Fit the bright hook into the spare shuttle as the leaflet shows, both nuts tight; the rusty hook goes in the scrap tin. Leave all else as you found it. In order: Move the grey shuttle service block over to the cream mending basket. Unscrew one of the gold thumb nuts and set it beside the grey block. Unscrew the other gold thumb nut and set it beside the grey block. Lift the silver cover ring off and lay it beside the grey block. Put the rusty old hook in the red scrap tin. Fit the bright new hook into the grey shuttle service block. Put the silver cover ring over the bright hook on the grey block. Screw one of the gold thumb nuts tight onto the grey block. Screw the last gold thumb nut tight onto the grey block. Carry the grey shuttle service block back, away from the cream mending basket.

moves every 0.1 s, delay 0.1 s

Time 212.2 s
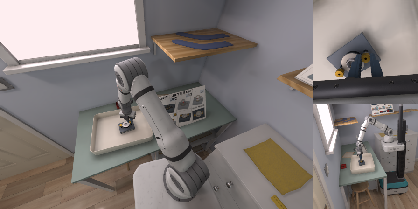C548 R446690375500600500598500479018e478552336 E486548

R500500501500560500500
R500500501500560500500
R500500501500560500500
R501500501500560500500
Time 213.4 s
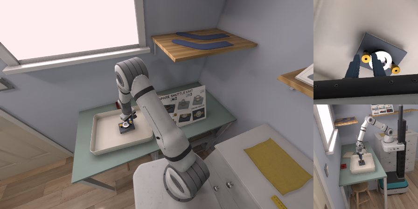C548 R447690375500600500440499420025e479552336 E486548

hold
hold
R500499500501477500500
R500499500501454500500
R500500500500441500500
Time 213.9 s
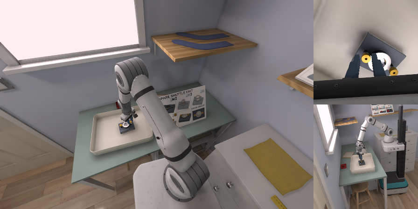C548 R447690375500600500457500410025e479552336 E486548

R500500500500441500500
R500500500500440500500
R500499499501440500500
R500500499500440500500
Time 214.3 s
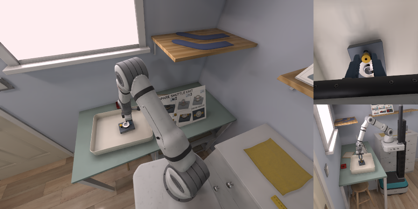C548 R447690375500600500538500407025e478552336 E486548

R500500500500440500500
R500500501500440500500
R500499500501440500500
R500499500501440500500
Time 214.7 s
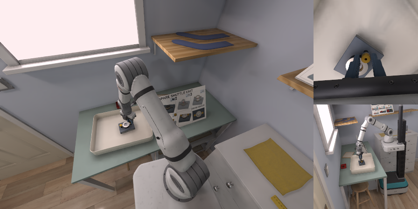C548 R447690375500600500594500466025e478552336 E486548

R500500500500440500500
R500500500500441499500
R500500500500441499500
R500500499501440500500
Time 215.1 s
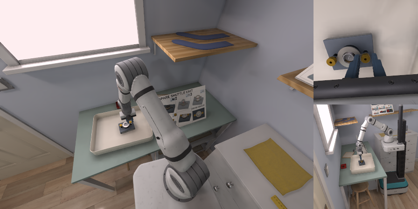C548 R447690375500600500589500546025e478552336 E486548

R500500500500440500500
R500500500500440500500
R500500500500440500500
R500500499500440500500
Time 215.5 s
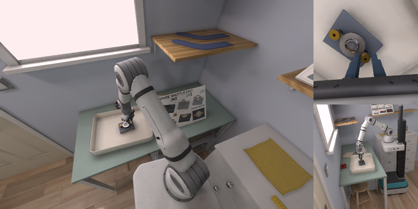C548 R446690375500600500526500597025e478552336 E486548

R500499500501440500500
R500499500501440500500
R500500500501440500500
R500500500500440499500
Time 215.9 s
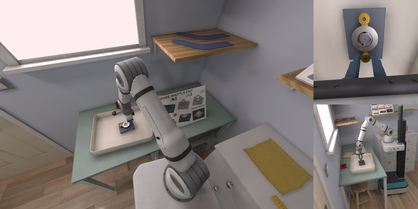C548 R446690375500600500437499578025e478552336 E486548

R500500500500440499500
R500500500500440500500
R500500499500444500500
R500499500500464500500
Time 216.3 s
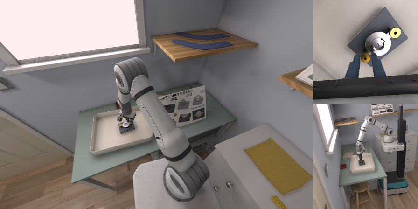C548 R446690375500600500401500517025e478552336 E486548

R500499500500485500500
hold
R501500499500500500488
hold
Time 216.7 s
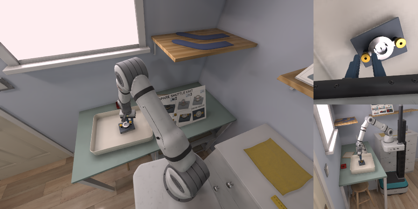C548 R446690375500600500400500494025e478552336 E486548

R500500500
hold
hold
hold
R500500500500523500493
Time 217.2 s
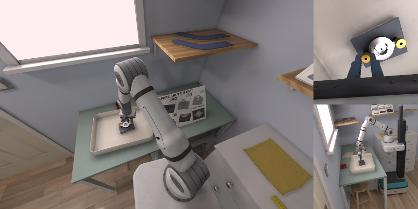C548 R447690375500600500400500494019e478552336 E486548

R500500500500546500504
R500500500500559500500
R500500500500560500500
R500500500500560500500
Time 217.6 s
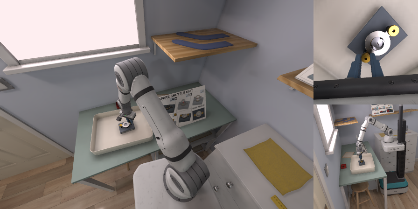C548 R446690375500600500410500543018e478552336 E486548

R500500500500560500500
R500500500500560500500
R500500500500560500500
R500500500500560500500
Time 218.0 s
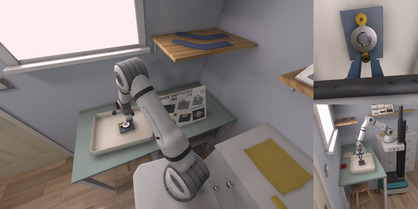C548 R446690375500600500481500598018e478552336 E486548

R500500500500560500500
R500500500500560500500
R500500500500560500500
R500500500500560501500
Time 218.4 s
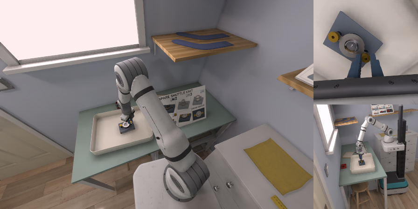C548 R446690375500600500552500586018e478552336 E486548

R500500500500560501500
R500500500500560500500
R500500500499560500500
R500500500500559500500
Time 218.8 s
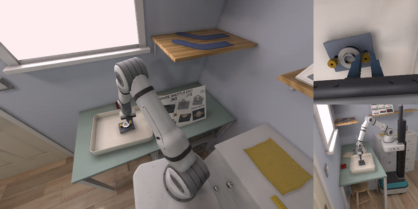C548 R446690375500600500598500519018e478552336 E486548

R500500500500560500500
R500500500500560500500
R500500500500560501500
R500500500500560501500
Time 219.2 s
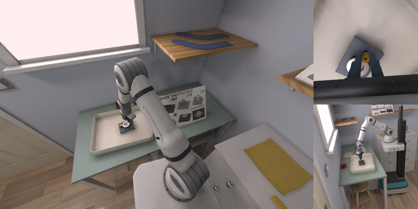C548 R447690375500600500581500441018e478552336 E486548

R500500500500560501500
R500500500500560500500
R500500500500560500500
R500500500500560500500
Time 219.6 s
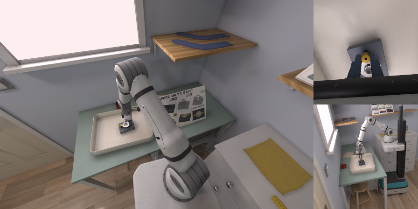C548 R447690375500600500510500401018e478552336 E486548

R500500500500556500510
R500500500500537500506
hold
hold
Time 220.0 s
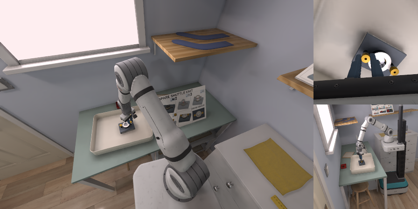C548 R447690375500600500441500420026e478552336 E486548

hold
hold
hold
hold
R500500500500477500500
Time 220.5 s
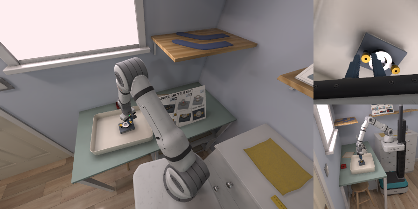C548 R447690375500600500441500420024e478552336 E486548

R500500500500454500500
R500499500500441500500
R500499500500440500500
R500499500500440500500
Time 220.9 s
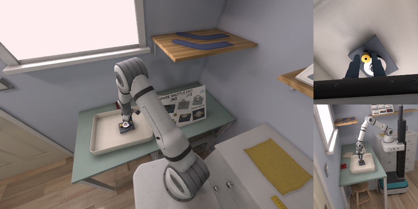C548 R446690375500600500508500400024e478552336 E486548

R500500500500440500500
R500500500500440500500
R500500500500440500500
R500500500500440500500
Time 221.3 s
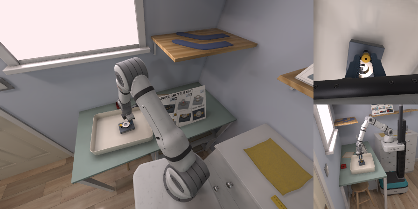C548 R446690375500600500572500431024e478552336 E486548

R500500500500439500500
R500500500500439500500
R500500500500440500500
R500500499501440500500
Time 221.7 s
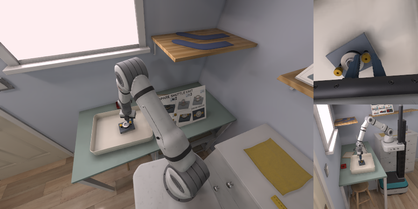C548 R446690375500600500600500508024e478552336 E486548

R500500499501440500500
R500499500500440500500
R500499500500440500500
R500500500500440500500
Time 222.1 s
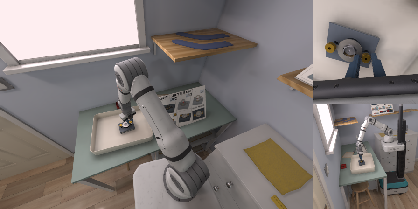C548 R446690375500600500562500579024e478552336 E486548

R500500499501440500500
R500500500501440500500
R501500500501440500500
R501500500500440500500
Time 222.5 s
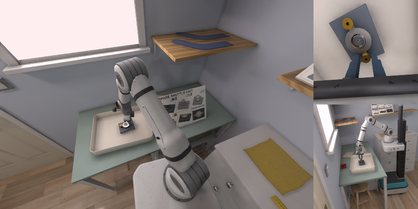C548 R446690375500600500483500599024e478552336 E486548

R500500500500439500500
R500499500500439500500
R500500500501440500500
R500500500501440500500
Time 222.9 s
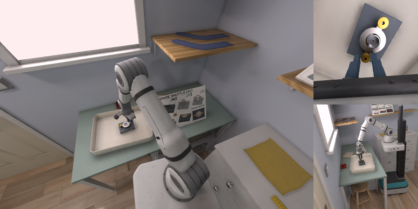C548 R447690375500600500415500553024e478552336 E486548

R500500500501444500500
R500499500500463500500
hold
R500500500500497500500
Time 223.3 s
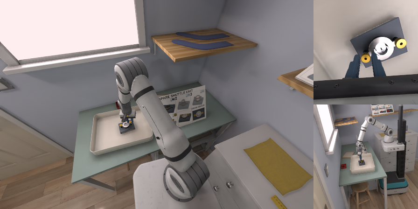C548 R446690375500600500400500492024e478552336 E486548

R500500500500500500488
hold
hold
hold
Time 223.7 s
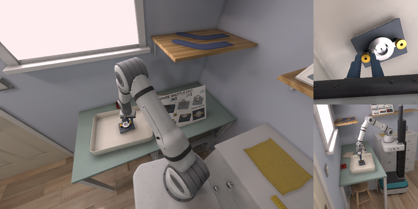C548 R446690375500600500400500492019e478552336 E486548

hold
R500500500500500500493
R500500500500500500504
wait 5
R500500500500523500500
R500500500500546500500
R500500500500559500500
R500500500500560500500
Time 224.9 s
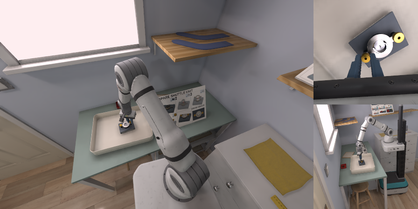C548 R446690375500600500402500521019e478552336 E486548

R500500500500561500500
R500500500500560500500
R500500500500560501500
R500500500499560501500
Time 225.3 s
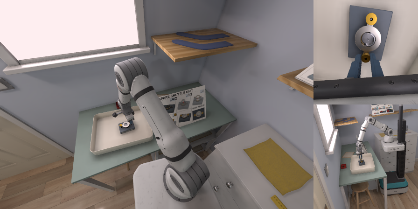C548 R447690375500600500450500587019e478552336 E486548

R500500500499561500500
R500500500499560500500
R500500500500560500500
R500500500500560500500
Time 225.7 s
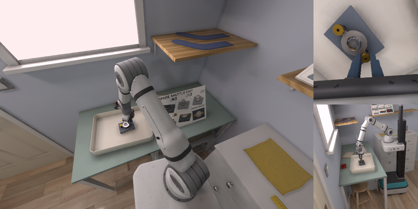C548 R447690375500600500531500595019e478552336 E486548

R500500500499560500500
R500500500499560500500
R500500501500561500500
R500500501500561500500
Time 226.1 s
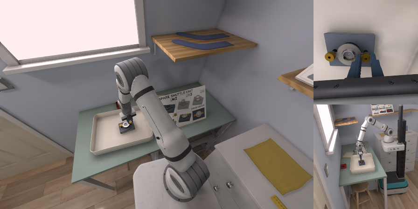C548 R447690375500600500591500541019e478552336 E486548

R500500501500560500500
R500500501500560500500
R500500501500560500500
R500500500500560500500
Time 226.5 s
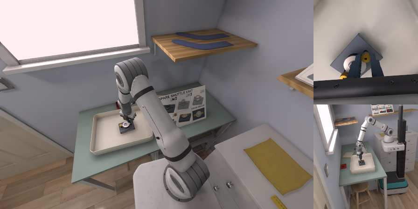C548 R446690375500600500591500460019e478552336 E486548

R500500500500560500500
R500500500500560500500
R500500500500561500500
R500500500500561500500
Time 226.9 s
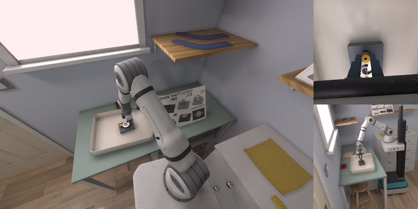C548 R446690375500600500522500402019e478552336 E486548

R500500500500560501500
R500500500500556501510
R500500500500537500506
R500500500499516500500
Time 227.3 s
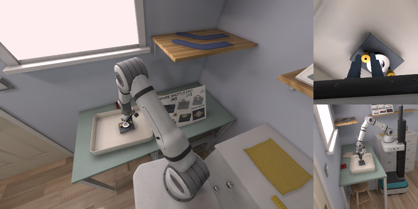C548 R446690375499600501452500412019e478552336 E486548

hold
R500500500500500500500
hold
hold
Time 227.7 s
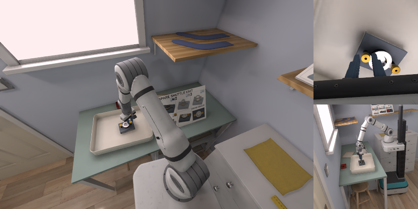C548 R446691375500600500440500420025e478552336 E486548

hold
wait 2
R500499500500477500500
R500499500500453500500
R500499500500441500500
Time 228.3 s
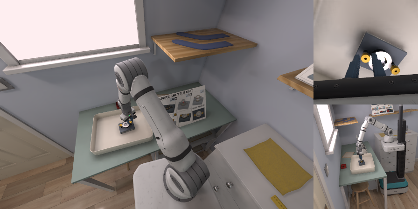C548 R446691375500600500448500415025e478552336 E486548

R501500500500440500500
R501500500500440500500
R501500500500440500500
R500500500501440500500
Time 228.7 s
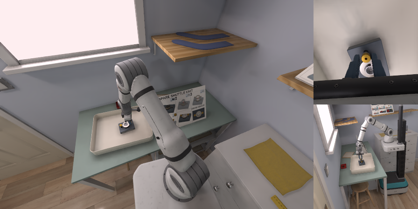C548 R447690375500600500528500404025e478552336 E486548

R500500500501440500500
R500500499500440500500
R500499500500440500500
R500499500500440500500
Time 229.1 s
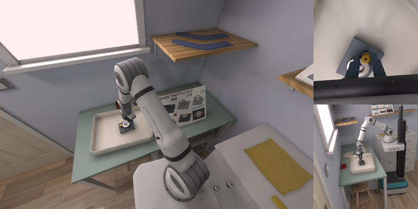C548 R447690375500600500590500456025e478552336 E486548

R500500500500440500500
R500500500500440500500
R500500500501440500500
R500499500501439500500
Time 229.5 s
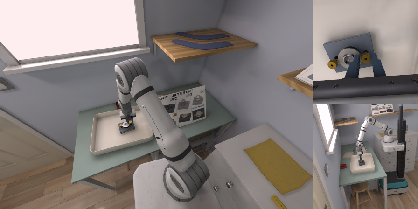C548 R447690375500600500589500546025e478552336 E486548

R500500499500439500500
R500500500500440500500
R500500500501440500500
R500499500501440500500
